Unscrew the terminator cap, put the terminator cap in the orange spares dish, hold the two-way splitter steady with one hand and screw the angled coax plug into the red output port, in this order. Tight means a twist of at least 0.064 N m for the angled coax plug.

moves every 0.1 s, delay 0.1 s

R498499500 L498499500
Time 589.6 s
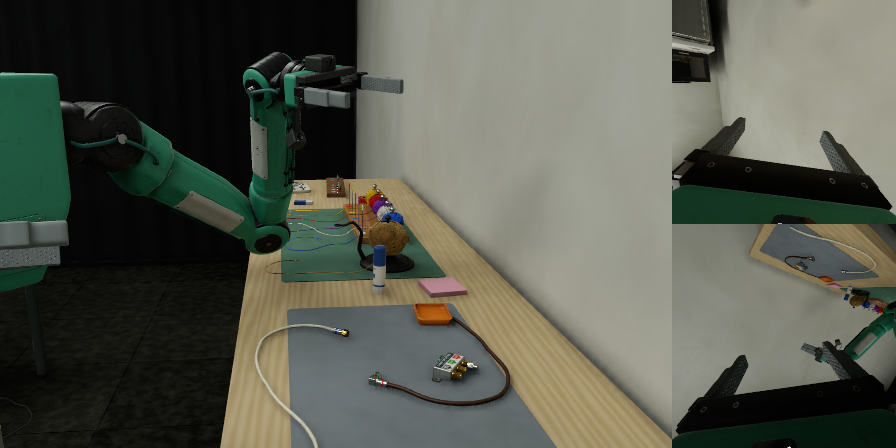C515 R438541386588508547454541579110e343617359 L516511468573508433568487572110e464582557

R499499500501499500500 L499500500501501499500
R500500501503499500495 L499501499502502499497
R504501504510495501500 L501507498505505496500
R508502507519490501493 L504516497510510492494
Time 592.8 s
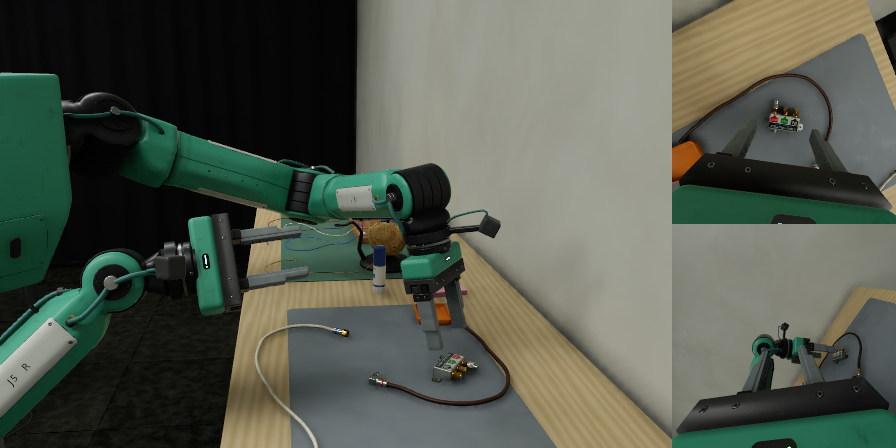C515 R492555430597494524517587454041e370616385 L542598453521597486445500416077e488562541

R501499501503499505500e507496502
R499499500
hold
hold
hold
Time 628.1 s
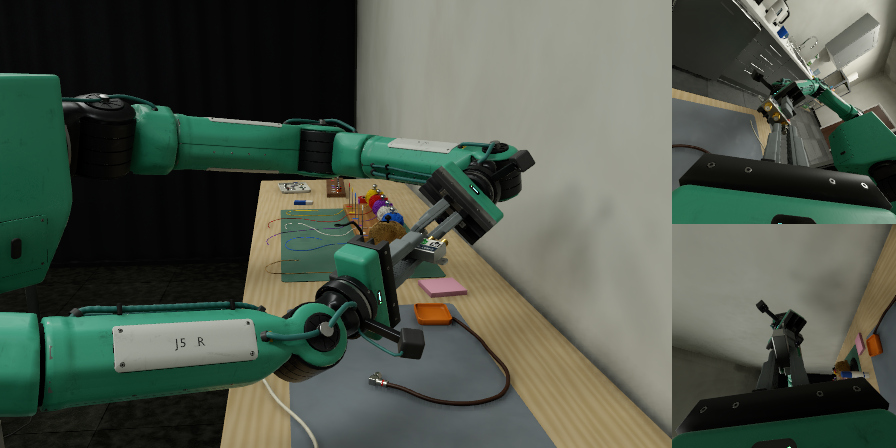C515 R527557437562473574517596520016e410554354 L529556441436526427435432534010e493540542

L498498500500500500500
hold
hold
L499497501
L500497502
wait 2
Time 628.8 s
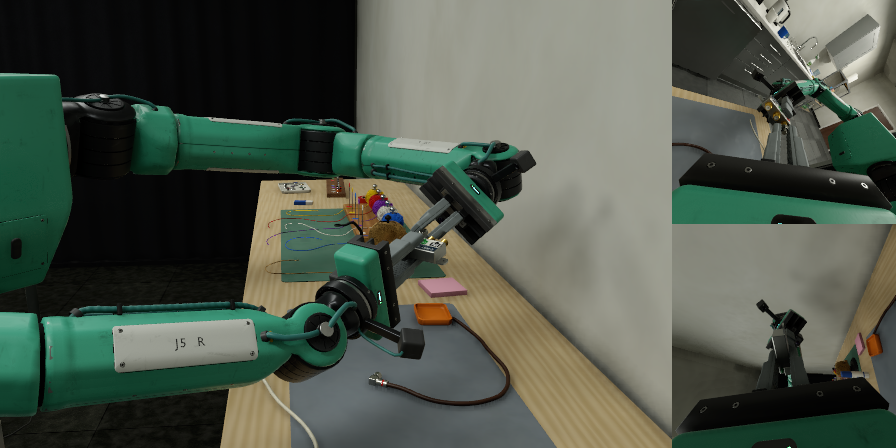C515 R527557437562474574517596520016e410554354 L529556441436526428435432533010e493540542

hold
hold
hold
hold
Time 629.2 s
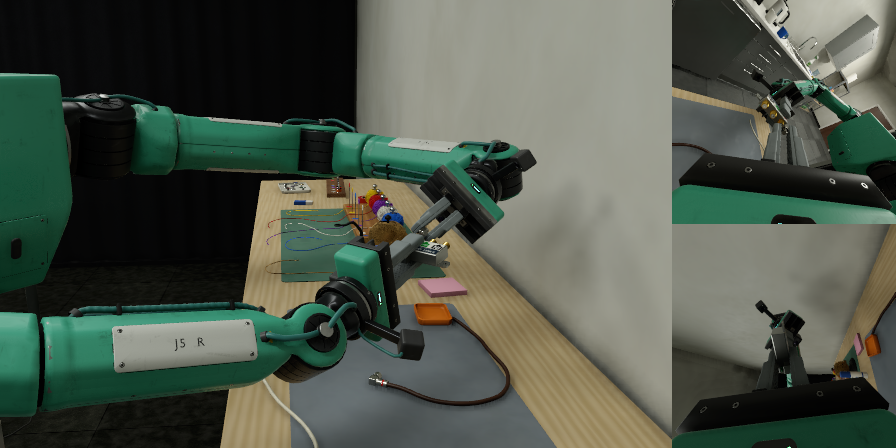C515 R527557437562474574517597520016e410554354 L529556441436525428435432534010e493540542

L498500500
hold
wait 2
L499499500
L501498502
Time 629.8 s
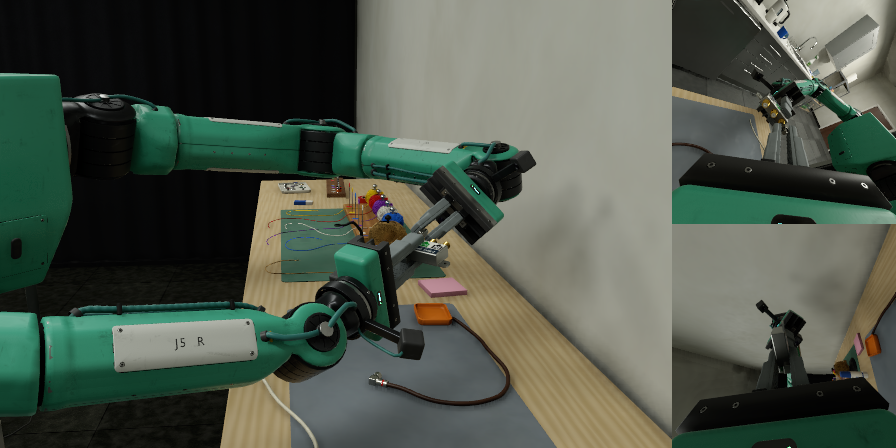C515 R527557437562474574517597520016e410554354 L529556441436525427435432533010e493540542

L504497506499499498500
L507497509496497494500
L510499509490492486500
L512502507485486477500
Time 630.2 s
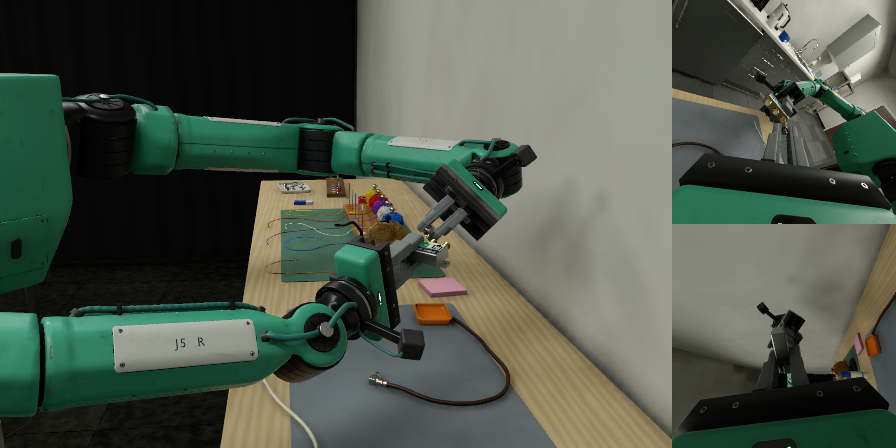C515 R527557437562474574517597520016e410554354 L533556444440526424429438534010e493540544

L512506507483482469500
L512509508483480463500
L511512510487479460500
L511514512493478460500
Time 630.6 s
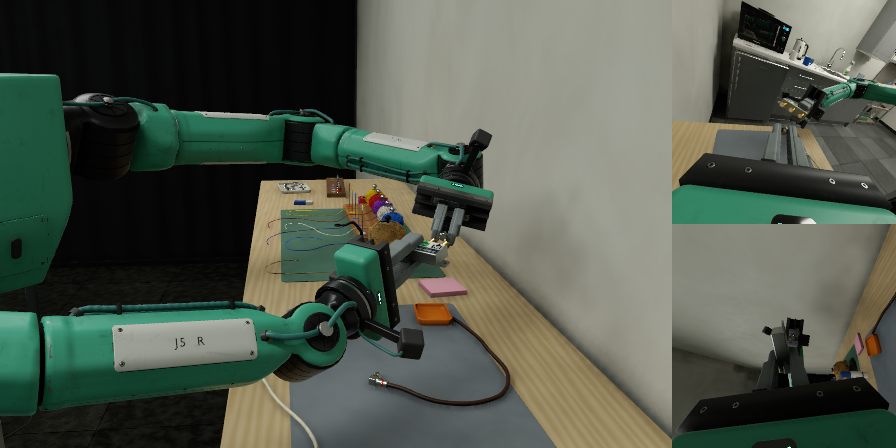C515 R527557437562474574517597520016e410554354 L538560447476525406403488522010e483536558

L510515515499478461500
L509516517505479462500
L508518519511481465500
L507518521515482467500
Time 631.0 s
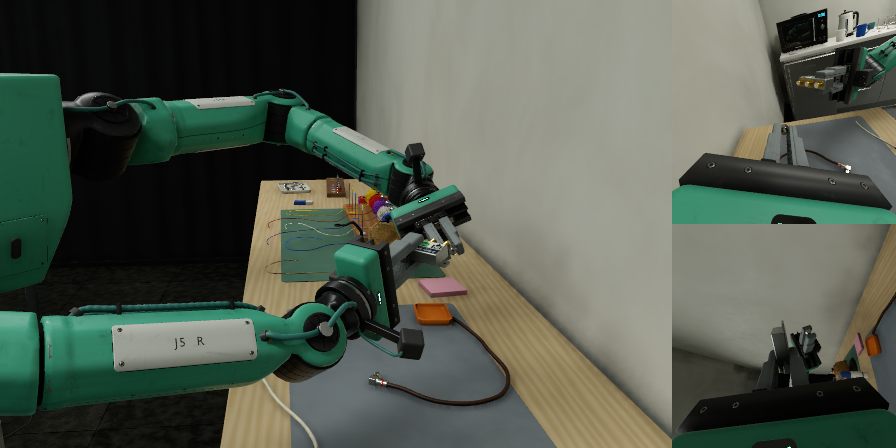C515 R527557437562474574517597520016e410554354 L543567454521527406411545493010e472527571

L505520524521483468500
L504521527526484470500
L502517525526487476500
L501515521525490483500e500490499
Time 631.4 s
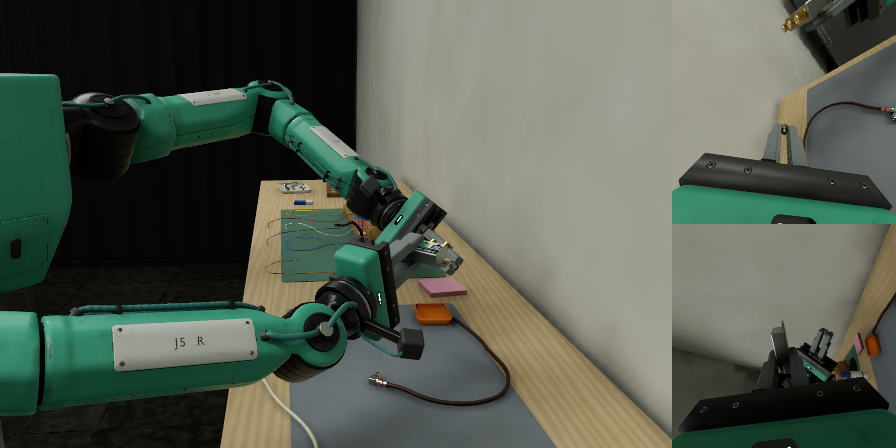C515 R527557437562474574517597520016e410554354 L546575465556536426443582497010e465522576

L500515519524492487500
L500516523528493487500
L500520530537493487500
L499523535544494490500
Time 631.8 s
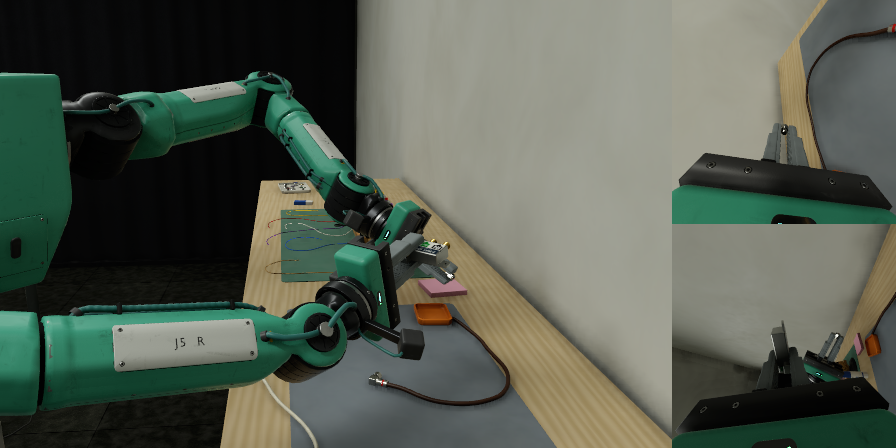C515 R527557437562474574517597520016e410554354 L547583475573548451461588527010e464518576

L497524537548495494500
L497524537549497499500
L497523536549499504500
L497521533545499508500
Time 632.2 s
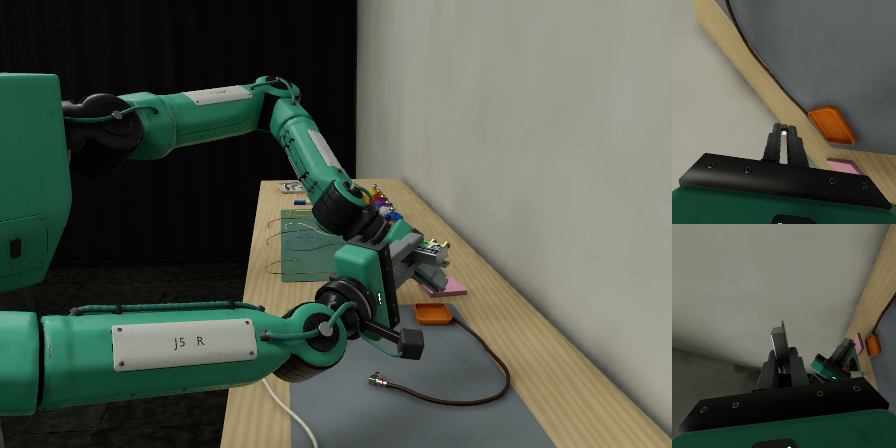C515 R527557437562474574517597520016e410554354 L546594491578562495464551578010e469520573

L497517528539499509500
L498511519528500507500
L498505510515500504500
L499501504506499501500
